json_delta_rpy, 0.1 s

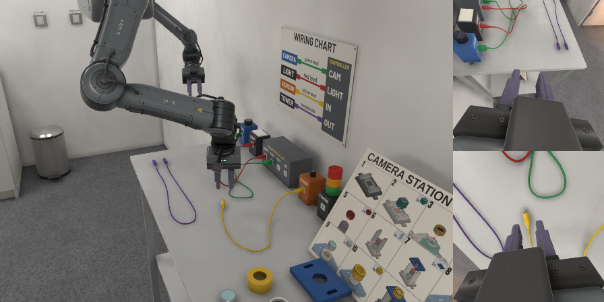R 190 -364 82, 10 19 -98, 90 -44 1, 26. L 334 216 182, -26 -78 -57, -95 31 0, 30. Base. Camera -268 -1335 685, 39 82 -42, 90 -44 -1

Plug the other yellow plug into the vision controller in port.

{"right": {"position": {"x": -0.6, "y": 0.8, "z": -1.4}}}
